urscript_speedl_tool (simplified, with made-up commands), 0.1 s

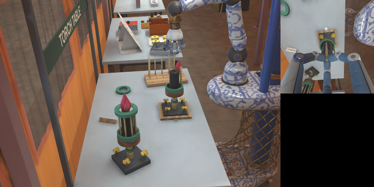R 152 636 1562, -1 100 2, 81 2 -59, 2, tips 0 -12 132, 9 5 132, -5 2 132. Base. Camera 985, -3 49 87, 100 6 0

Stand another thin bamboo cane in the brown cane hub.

speedl(in_tool([-0.020, 0.010, 0.036, 0.01, 0.10, 0.00]), a=5)
rq_move(255)
set_thumb([0.000, 0.000, 0.000])
set_index([0.000, 0.000, 0.000])
set_middle([0.000, 0.000, 0.000])
set_base([0.000, 0.000, 0.00])
